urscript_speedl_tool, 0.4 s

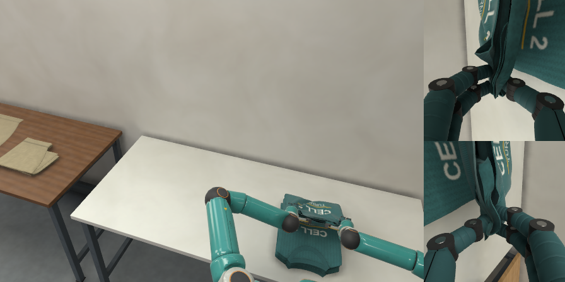R 582 1140 935, 26 61 75, 20 -80 57, 0, tips 0 -11 146, 12 5 147, -12 4 147. L 374 1142 1009, 26 60 75, -20 80 -57, 2, tips 0 12 145, 12 -9 146, -12 -7 148. Base. Camera 1319, 1 60 80, 100 -2 0

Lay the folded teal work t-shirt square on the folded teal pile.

speedl(in_tool([0.001, -0.073, -0.007, 0.01, 0.00, 0.00]), a=5) # right
rq_move(255) # right
set_thumb([0.000, 0.000, 0.000]) # right
set_index([0.000, 0.000, 0.000]) # right
set_middle([0.000, 0.000, 0.000]) # right
speedl(in_tool([-0.002, 0.074, -0.008, -0.03, 0.00, 0.00]), a=5) # left
rq_move(255) # left
set_thumb([0.000, 0.000, 0.000]) # left
set_index([0.000, 0.000, 0.000]) # left
set_middle([0.000, 0.000, 0.000]) # left
set_base([0.000, 0.000, 0.000])
